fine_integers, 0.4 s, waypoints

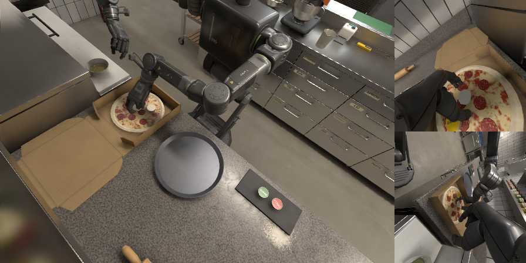R 422 -328 162, 52 8 -85, -15 99 0, 21, tips 15 22 124, 15 72 125, 6 43 75, -10 40 66, -21 39 60. L 492 -103 55, 3 -10 -100, -97 -24 0, 64, tips 15 -7 125, 24 -86 125, 6 -86 125, -10 -40 66, -21 -39 60. Base. Camera 744 431 765, -44 -29 -85, -70 70 12
42224,-32765,16199,-1993,25868,539,2104,1525,2162,12413,1519,7186,12486,635,4344,7456,-982,4017,6595,-2126,3901,5967,49230,-10328,5503,24206,-19052,1228,6382,1490,-710,12471,2377,-8606,12534,647,-8578,12494,-962,-4032,6604,-2100,-3902,5965,0,0,0

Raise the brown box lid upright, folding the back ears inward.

42216,-32661,16162,-1993,25865,536,2097,1523,2188,12419,1509,7194,12483,678,4350,7393,-1041,4021,6596,-2093,3898,6021,49932,-6924,10023,24170,-18390,1466,6367,1490,-755,12473,2373,-8627,12534,643,-8598,12497,-963,-4030,6534,-2160,-3908,5895,-1,4,0
